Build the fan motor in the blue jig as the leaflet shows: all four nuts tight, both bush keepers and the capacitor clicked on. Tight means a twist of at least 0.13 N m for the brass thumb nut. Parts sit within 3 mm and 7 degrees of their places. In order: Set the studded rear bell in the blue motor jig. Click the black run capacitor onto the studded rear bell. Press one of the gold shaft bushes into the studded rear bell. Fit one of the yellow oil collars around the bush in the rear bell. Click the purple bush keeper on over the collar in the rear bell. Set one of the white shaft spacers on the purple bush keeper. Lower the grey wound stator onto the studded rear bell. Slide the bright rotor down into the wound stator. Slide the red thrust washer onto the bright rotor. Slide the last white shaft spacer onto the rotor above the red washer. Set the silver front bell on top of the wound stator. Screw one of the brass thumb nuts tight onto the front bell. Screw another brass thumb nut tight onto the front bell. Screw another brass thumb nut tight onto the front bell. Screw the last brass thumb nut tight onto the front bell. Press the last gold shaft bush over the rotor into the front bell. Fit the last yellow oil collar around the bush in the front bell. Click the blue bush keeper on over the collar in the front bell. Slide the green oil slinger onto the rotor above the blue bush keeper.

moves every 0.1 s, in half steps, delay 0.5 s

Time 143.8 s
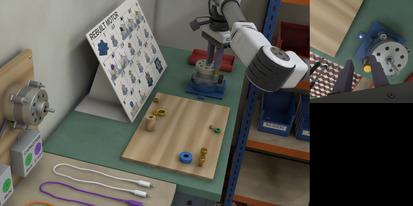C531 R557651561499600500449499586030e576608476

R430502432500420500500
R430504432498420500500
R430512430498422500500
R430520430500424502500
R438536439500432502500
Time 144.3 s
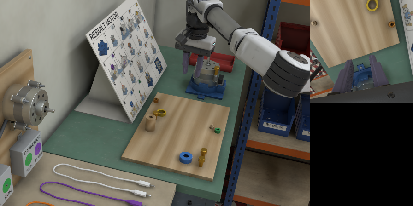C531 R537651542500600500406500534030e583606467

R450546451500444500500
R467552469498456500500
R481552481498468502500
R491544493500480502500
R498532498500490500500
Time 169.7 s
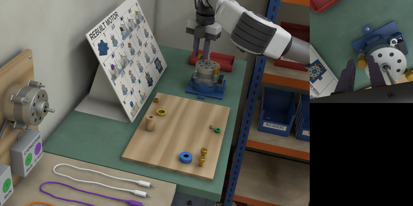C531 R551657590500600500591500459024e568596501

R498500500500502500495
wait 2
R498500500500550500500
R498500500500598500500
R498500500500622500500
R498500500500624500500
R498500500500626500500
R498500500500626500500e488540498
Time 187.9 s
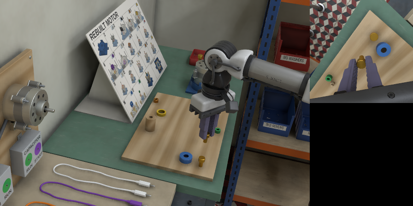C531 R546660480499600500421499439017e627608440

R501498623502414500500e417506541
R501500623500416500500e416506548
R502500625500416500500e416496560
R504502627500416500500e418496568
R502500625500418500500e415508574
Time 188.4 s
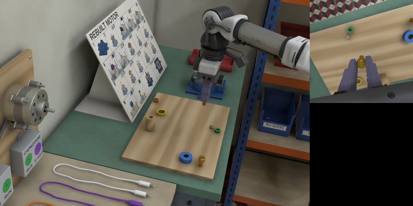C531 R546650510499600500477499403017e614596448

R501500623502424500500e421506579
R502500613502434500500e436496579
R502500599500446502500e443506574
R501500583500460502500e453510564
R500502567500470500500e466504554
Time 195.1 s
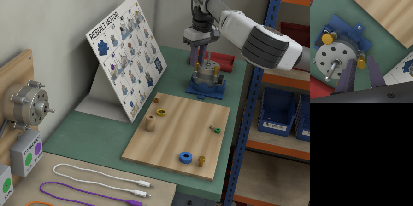C531 R547656573500600500426500432024e573598486

R500500500500376500500e500500500
R500500500500376500500
R500500500500376500500
R500498500500384500489e511466506
R500500500500426500500
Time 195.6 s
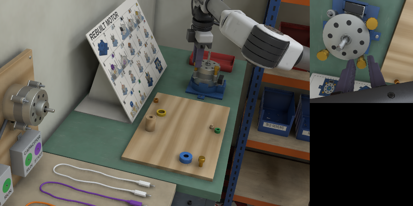C531 R547656573500600501527501404024e573598486

R498500498500470500500
R500500500
hold
hold
R500500500500502500495
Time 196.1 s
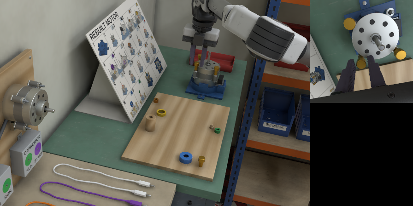C531 R547656573499600500598501479024e575593487

hold
hold
R500500500500548500500
R500500500500596500500
R500500500500622500500
R500500500500622500500
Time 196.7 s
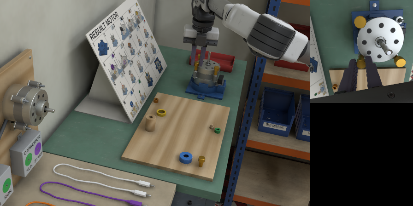C531 R547656573499600500600501492017e575592487

R500500500500624500500
R500500500500624500500
R500500500500624500500e488540500
R500500502500622500500
R500500502500622500500
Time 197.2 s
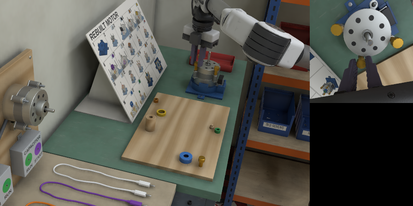C531 R547656573499600500574501433017e573597486

R500500502500624500500
R500500502500624500500
R500500500500624500500
R500500502500622500500
R500500502500622500500e500498500
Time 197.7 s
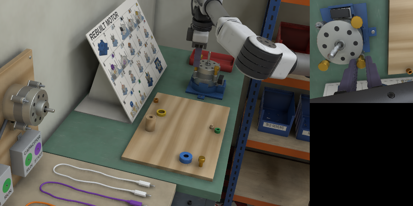C531 R547656573499600500474500403017e570606486

R500500502500624500500
R500500500500624500500
R500500500500624500500e502496498
R500500500500622500500e504488497
R500500500500622500500
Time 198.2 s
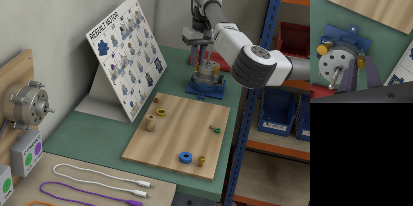C531 R547656573499600500402499478017e569613487

R500500500500624500500
R500500500500624500500e502492500
R500500500500624500500
R500500500500622500500e500504498
R500500500500622500500
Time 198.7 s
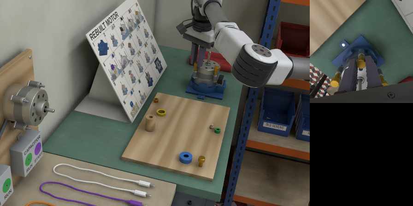C531 R547656573499600500436499577017e569612486

R500500502500624500500
R500500502500608500510
R500500502500526500508e502488500
R500500500500442500500e511452494
R500500500500418500500
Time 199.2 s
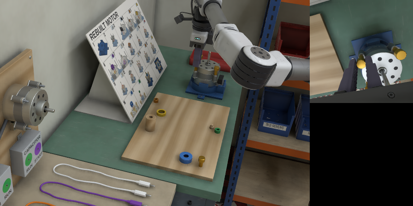C531 R547656573499600500539500592017e569613487

R500500500500438500500
R500500500500454500500
R500500500500458500500
R500500500500460500500
R500500498500454500500
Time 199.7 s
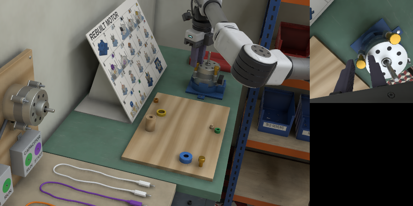C531 R547656573499600500562500578025e569612487

R500500498500428500500
R500500500500398500500
R500498500500380500500e506480499
R500498500500376500500
R500500500500376500500
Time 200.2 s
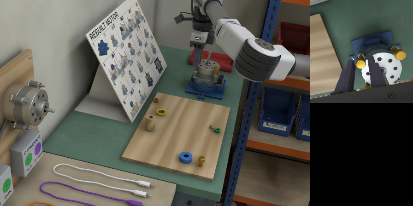C531 R547657573499600500525500597025e570608486

R500500500500376500500
R500500500500376500500e510476498
R500500500500376500500e504492499
R500500500500378500500e498510498
R500500500500378502500
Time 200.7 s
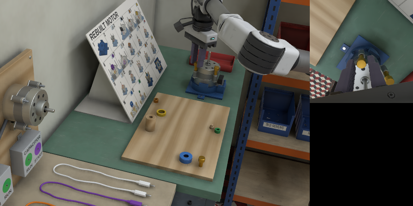C531 R547656573500600500436500577025e571603486

R500500500500376502500e500504498
R500500500500376500500e500502498
R500500500500376500500e500496502
R498500500500376500500e500500500
R500500500500376500500
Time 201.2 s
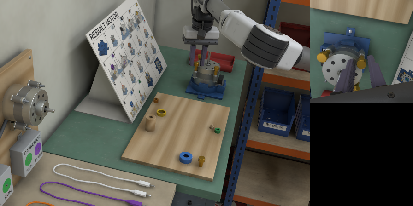C531 R547656573500600500402500479025e573599487

R500500500500376500500e498508498
R500498500500376500500e498504498
R500502500500378500500e496510499
R500500500500376500500e500500500
R500500500500376500500
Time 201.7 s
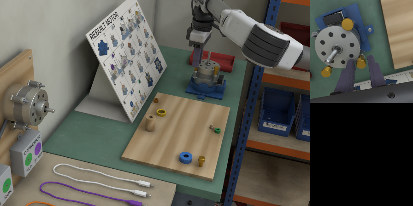C531 R547657573499600500475500403025e573598487

R500500500500376500500
R500500500500384500488e513466504
R500500500500426500500
R500500500500470500500
hold
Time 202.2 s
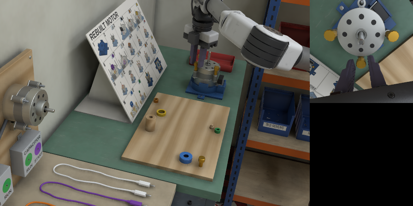C531 R547656573499600500575501434025e573599486

hold
hold
hold
R500500500500500500495
hold
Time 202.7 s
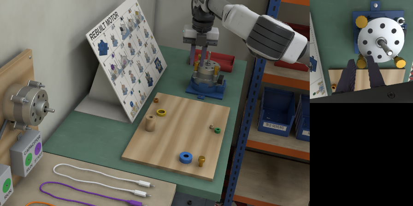C531 R547657573499600500600501495017e575593487

hold
R500500500500550500500
R500500500500598500500
R500500500500622500500
R500500500500618500500
R500500500500592500500
R500500500500562500500e492524499
R500500500500544500500
R500500500500540500500
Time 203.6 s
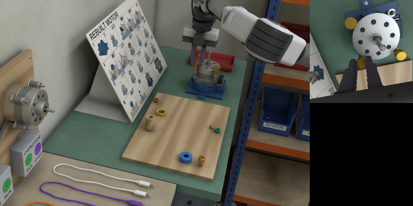C531 R547656573499600500593501462017e574596487

R500500500500540500500
R500500500500546500500
R502500500500574500500
R502500500500604500500
R502500500500620500500
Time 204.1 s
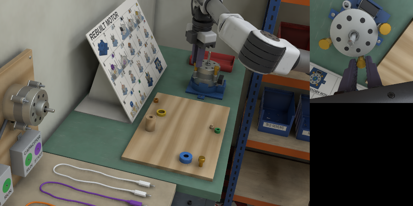C531 R547656573499600500543500410017e571603486

R500500500500622500500
R500500502500624500500
R500500502500624500500
R500500500500624500500e498504502
R500500500500624500500
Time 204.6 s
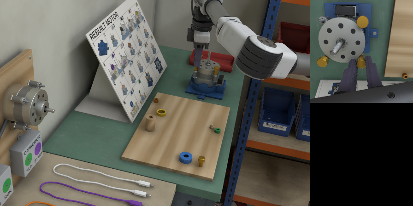C531 R547656573499600500486500401017e570607486

R500500500500624500500
R500500500500624500500e496514503
R500500500500624500500e502486502
R500500500500624500500
R500500500500624500500
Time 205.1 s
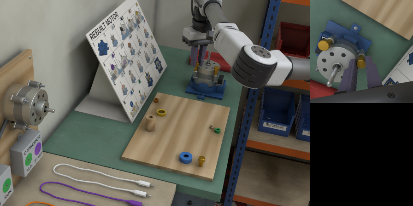C531 R547657573499600501406499467017e569612486

R500500500500618500500e499500504
R500500500500590500500e504476501
R500500500500562500500
R500500500500546500500
R500500500500542500500
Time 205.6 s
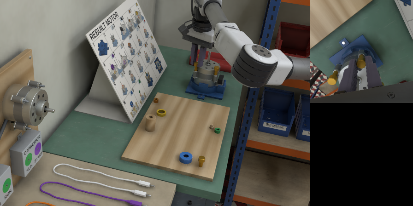C531 R547657573499600500428499569017e569613486

R500500502500540500500
R500500502500546500500
R500500502500572500500
R500500500500602500500e502490500
R500500500500620500500e504486497
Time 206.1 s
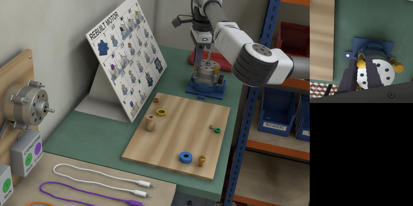C531 R547657573500600500494500600017e569612486

R500500500500608500510
R500500500500526500507
R500500500500436500500
R500500500500386500500
R500500500500376500500
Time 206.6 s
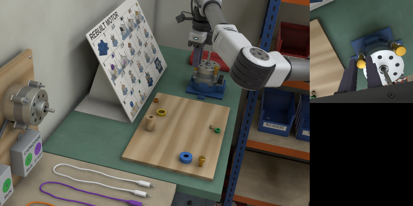C531 R547657573500600500549500587017e568613487

R500500500500376500500
R500500500500376500500
R500498500500376500500
R500498498500376500500
R500500498500376500500
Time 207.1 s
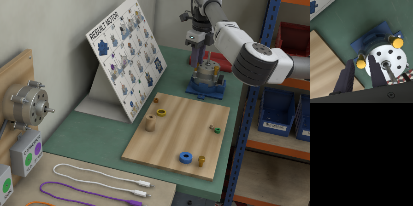C531 R547657573500600500550500587027e569610486

R500500500500376500500
R500500500500378500500e504490499
R500500500500378500500e502496500
R500500500500376500500e498508498
R500500500500376502500e500502500
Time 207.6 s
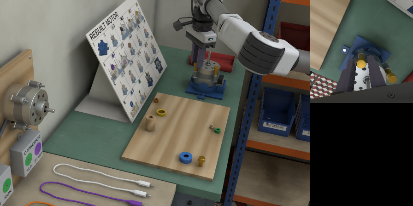C531 R547657573500600500445500584024e571602486

R500500500500376500500e502494500
R500500500500376500500e500500500
R500498500500376500500
R500500500500378500500e498510498
R500500500500376500500e498506500
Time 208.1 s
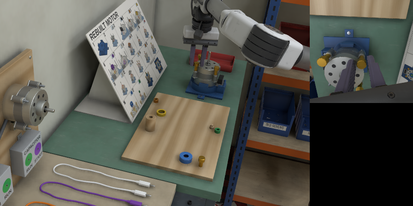C531 R547657573500600500401500489024e573599486

R500502500500376500500e500500500
R500500500500376500500e500500500
R500500500500376500500
R500500500500376500500e498502502
R500498500500378500500e500500500
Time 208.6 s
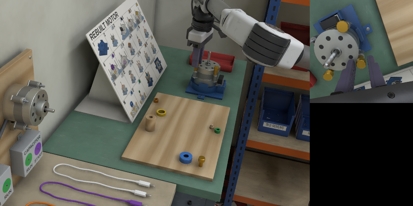C531 R547656573499600500464500407024e573598486

R500500500500378500500
R498500500500384500489
R500500500500424500500e507480503
R500500500500470500500
hold
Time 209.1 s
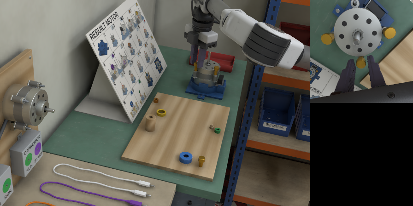C531 R547656573499600500567501426024e573598486

hold
R500500500500500500500
hold
R500500500500500500495
hold
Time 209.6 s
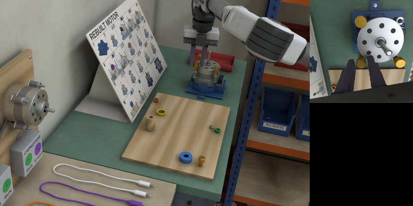C531 R547657573499600500600501494023e574594487

hold
R500500500500550500500
R500500500500598500500
R500500500500622500500
R500500502500622500500
R500500502500624500500
R502500500500624500500e488540500
R502500500500624500500
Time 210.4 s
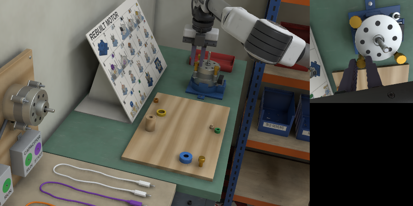C531 R547657573499600500596501472017e574595487

R502500500500618500500
R502500502500592500500
R502500502500562500500
R502500500500546500500
R502500500500542500500
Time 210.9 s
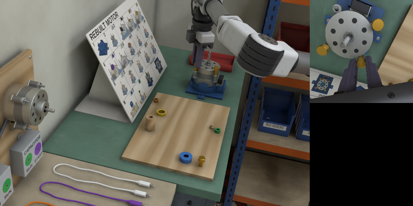C531 R547657573499600500519500402017e571604486

R502500500500540500500
R500500500500546500500
R500500500500574500500
R500500500500602500500
R500500500500618500500e500496502
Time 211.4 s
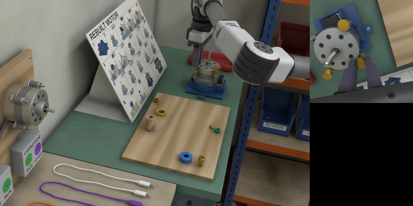C531 R547657573499600500454500411017e569610486

R500500500500618500500
R500500500500592500500
R500500500500562500500
R500500500500544500500
R500500500500540500500
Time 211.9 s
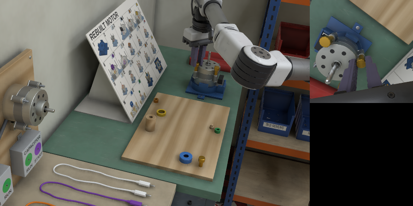C531 R547657573499600501410500457017e569613486

R500500500500540500500
R500500500500546500500e504482499
R500500500500574500500e504476501
R500500500500604500500
R500500500500620500500
